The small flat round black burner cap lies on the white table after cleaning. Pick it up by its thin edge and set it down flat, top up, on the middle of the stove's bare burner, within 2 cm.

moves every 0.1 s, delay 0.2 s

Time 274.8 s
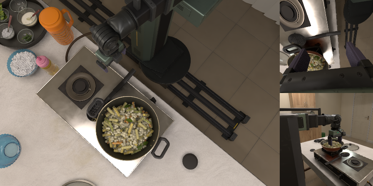C578 R475695329500600500566500575094e494647345

hold
R503500496499497502500
R509500489499493504500
R516499482498488507500
R520499475497484510500
R525498470496481511500
R529496465495478512500
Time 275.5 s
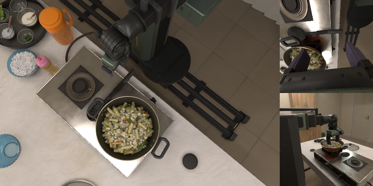C578 R480695323492600497555507583094e500647343

R531495463495476512500
R532494462495475512500
R533493461494475512500
R535492460494475512500
R536492458495475512500
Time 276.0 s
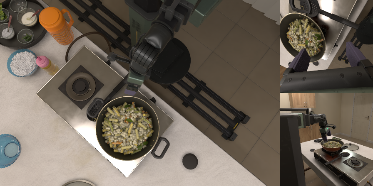C578 R496693303474595482512522597094e520647334

R537492457495475511500
R538491456495476511500
R539491455495476511500
R540491454496476511500
R540491454496477511500
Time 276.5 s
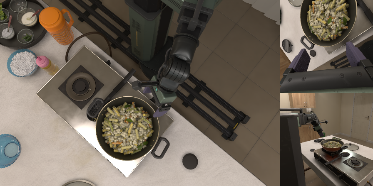C578 R516688280467586460462527589094e538647325

R541492455497477510500
R541493455497478509500
R541493455498480509500
R541494455498481510500
R542495455499481509500
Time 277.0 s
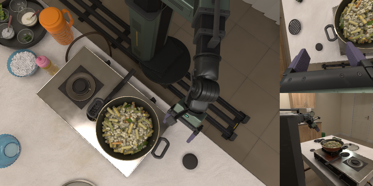C578 R538684256471577443425519563094e554647310

R541496455500482508500
R538497459500484508500
R533498464500486507500
R526498472500489505500
R519499479500492503500
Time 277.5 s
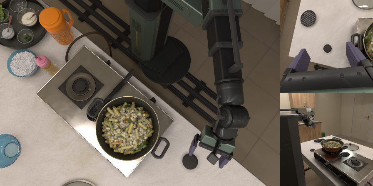C578 R562682231479573434406503534094e571647288

R511500488500496502500
hold
R501500499
hold
hold
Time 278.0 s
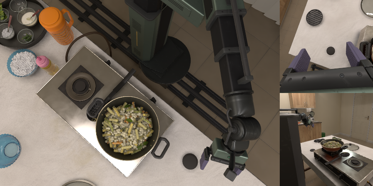C578 R567682225481572433404500527094e575647282

R500501500
R500504500
R500508500e499507500
R500512500e499511500
R500515500e499515500
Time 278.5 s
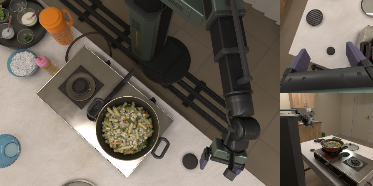C578 R567683225481572433404500527094e575647282

R500518500e499518500
R500522500e499520499
R500525500e499522498
R500528500e499522497
R500527500e499522498
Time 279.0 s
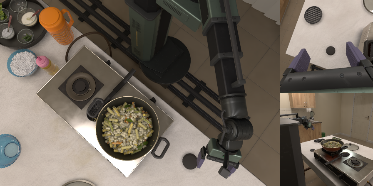C578 R567693225482572433404500527094e575656282

R500527500e499522499
R500527500e499522499
R500526500e499522500
R500525500e499522500
R500527500e499522499
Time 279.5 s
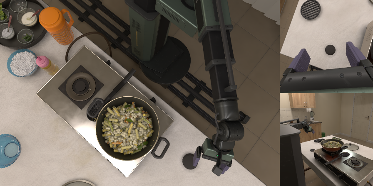C578 R567706225482573434404500527094e574669281

R500527500e499522499
R500527500e499522500
R500525501e500522501
R500525500e500522500
R500526500e500522499
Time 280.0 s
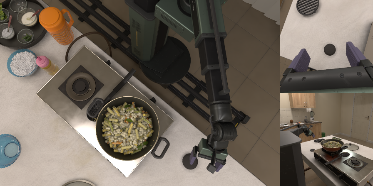C578 R567718225482573435404500527094e574681281

R500526500e499522499
R500526500e499522499
R500526500e500522499
R500526500e500522499
R500526500e500522500
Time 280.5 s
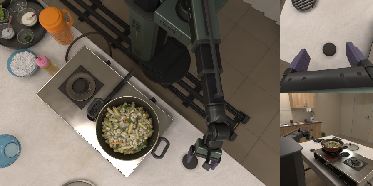C578 R567732225482573434404500527094e574696282

R500527500e500522499
R500526500e500522500
R500526500e500522500
R500526500e500522500
R500526500e500522500
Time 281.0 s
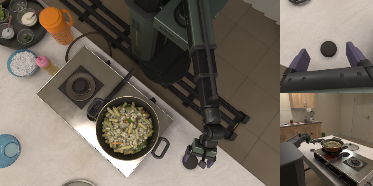C578 R567743225482573434404500527094e574706281

R500526500e500522500
R500526500e500522500
R500526500e500522500
R500525500e500522500
R500523500e500522501
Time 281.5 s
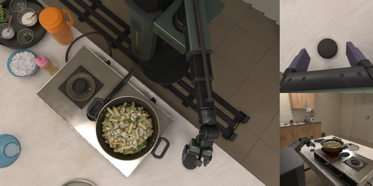C578 R567756225482573434404500527094e574719281

R501518500e500520502
R501513500e500514502
R500508500e499508500
R500504500
R500501500
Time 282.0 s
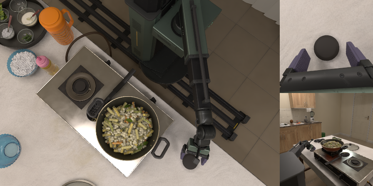C578 R567765225481572433404500527094e575730282

hold
hold
R500500499
R499502492502499499500
R498504485504499499500
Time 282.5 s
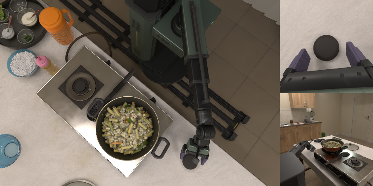C578 R567766225481572433404500527094e575731282

R498508486507500498500
R499510491510500497500
R499510495510500497500
R499508497508500498500
R499506499505500499500
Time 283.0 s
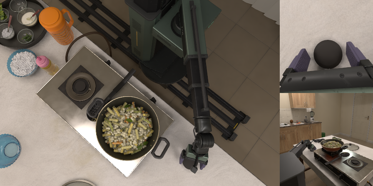C578 R566770219485581443403500526094e573730271

R499504499503500499500
hold
R500501500501500500500
hold
hold
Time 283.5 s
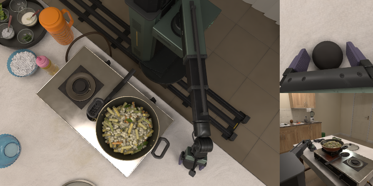C578 R566772218486584448403500526094e572731269

R500500500500500500474
hold
hold
hold
hold
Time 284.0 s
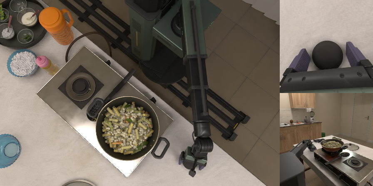C578 R566772218486584448403500526086e572731268

hold
hold
hold
R500499500
R500495500e501495500
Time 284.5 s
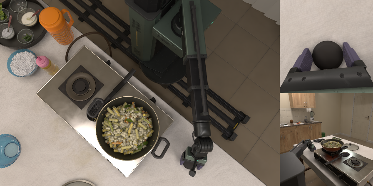C578 R566772218486584448403500526078e572731268

R500490500e501491500
R500486500e501486500
R500482500e501482500
R500477500e501480501
R500473500e501478502
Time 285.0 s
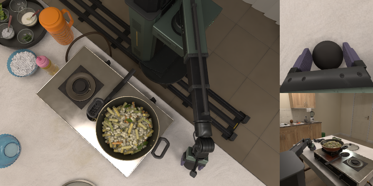C578 R566766218486584448403500526078e572725268

R500471500e501478503
R500472500e501478502
R500474500e501478501
R500473500e501478501
R500473500e501478501
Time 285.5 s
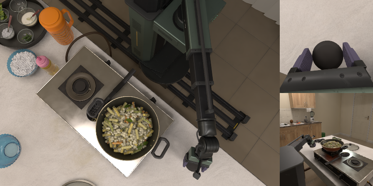C578 R566753218486583447403500526078e572712269

R500473500e500478501
R500474500e500478501
R500474500e500478501
R500474500e500478501
R500472500e501478502
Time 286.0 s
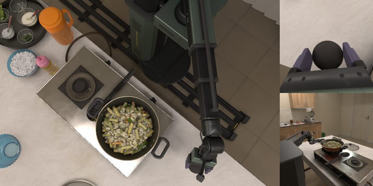C578 R566742218486583447403500526078e572702269

R500473501e501478502
R500474501e500478501
R500473500e500478500
R500473500e500478500
R500474500e500478500
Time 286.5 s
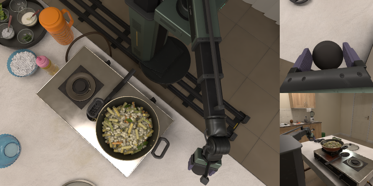C578 R566729218486583447403500526078e572690269

R500474500e500478500
R500473500e500478500
R500474500e500478501
R500476500e500478499
R500480500e500479497
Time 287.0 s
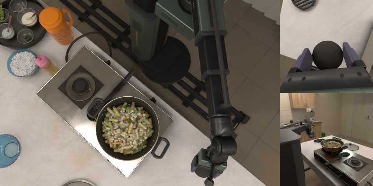C578 R566715218486583447403500526078e572675269

R500486500e500485498
R500493500e500493499
hold
hold
R491500506500502500500
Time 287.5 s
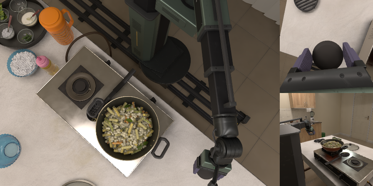C578 R566709218486584448403500526078e572668268

R482500513500503500500
R473500519500504500500
R467500522500505500500
R461500526500506500500
R457500529500508500500
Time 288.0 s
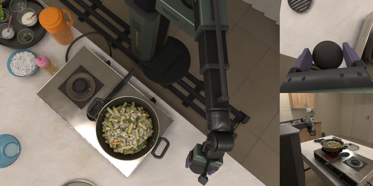C578 R557709224484584449405500531078e567668273

R456500530500508500500
R455500530500508501500
R455500531501509501500
R456500530501509500500
R456500530500509500500
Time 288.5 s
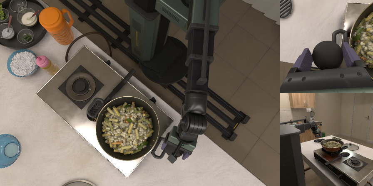C578 R533709240477584451410501544078e550668287

R455500530500509501500
R455500530500509501500
R455500530500509500500
R455500531500510500500
R455500531501510501500
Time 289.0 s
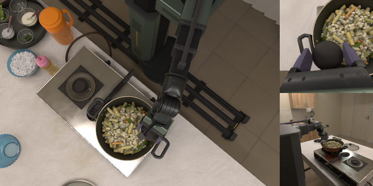C578 R509709257469584456419501558078e534668301

R455500530501510501500
R455500530500510500500
R455500530500510500500
R455500530501511501500
R455500531501511501500
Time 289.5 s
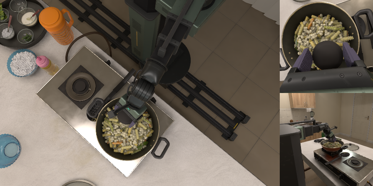C578 R484709274462584462431501572078e517668313

R455500531500510501500
R455500530500510500500
R455500530501510500500
R455499530501510501500
R456499531500510501500
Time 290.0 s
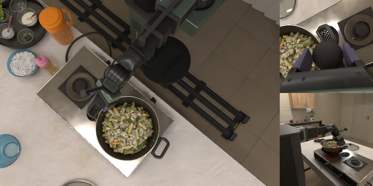C578 R460709291456584470446501584078e499668323

R456500531500510500500
R456500530500510500500
R460500526501509501500
R467500522501507501500
R475500516500505501500
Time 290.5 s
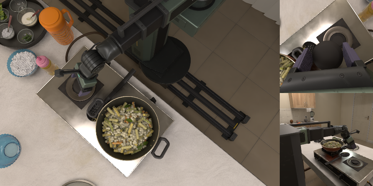C578 R436709307451585479462501592078e481668333

R482500511500503500500
R491500506500502500500
R497499502
hold
hold
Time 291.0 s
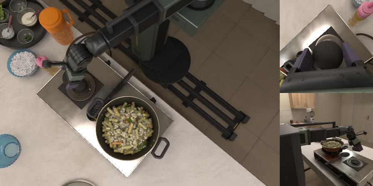C578 R426709314449584483468501595078e471668337

R500500498
R501500496
hold
R500500499
hold
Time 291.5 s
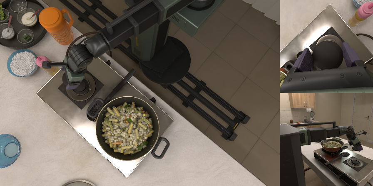C578 R426709313449584483468501595078e471668337

hold
hold
R500504500e500504500
R500510500e500510500
R500517500e500517500
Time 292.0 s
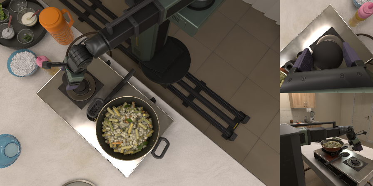C578 R426709313449584483468501595078e471668336

R500522500e499520500
R500527500e498522499
R500528500e498522499
R500528500e499522499
R501526501e500522500
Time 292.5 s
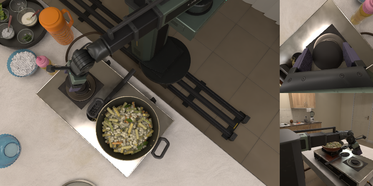C578 R426721313450585483468501595078e470680336

R501526501e500521500
R500526500e500522499
R499526499e499522499
R500526500e500522499
R501526500e500522500
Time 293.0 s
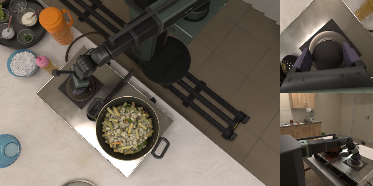C578 R426732313450585483468501595078e470690336

R500523500e501522500
R500517500e502519501
R500509500e502510500
hold
R500500500
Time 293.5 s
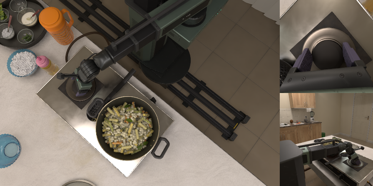C578 R426743313449584483468501595078e471702336

hold
hold
hold
hold
hold
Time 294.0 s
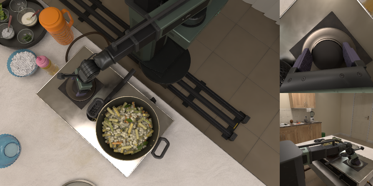C578 R426743313449584482468501595078e471702336

hold
R500500500500500500516
hold
hold
hold
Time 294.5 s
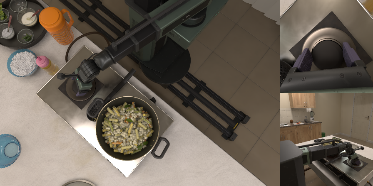C578 R426743313449584482468500595078e471702336

hold
hold
hold
hold
R500498500
